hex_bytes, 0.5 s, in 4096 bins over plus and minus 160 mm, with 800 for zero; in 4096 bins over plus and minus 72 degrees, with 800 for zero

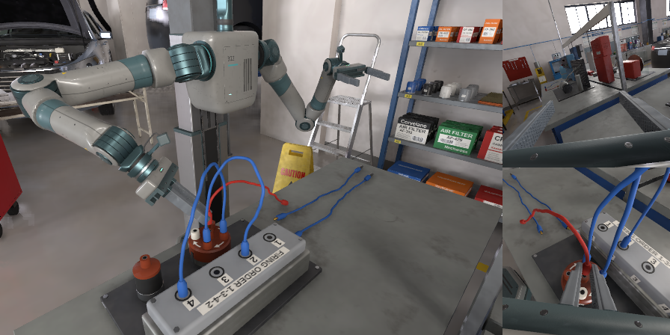R -113 428 611, 71 70 -1, -2 0 -100, 16. L 460 193 1171, 35 7 -93, -93 10 -35, 128. Base. Camera 573, 0 44 90, 100 -1 0

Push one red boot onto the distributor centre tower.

7A67FD84C80881F807FFA800800800800800800000800800800
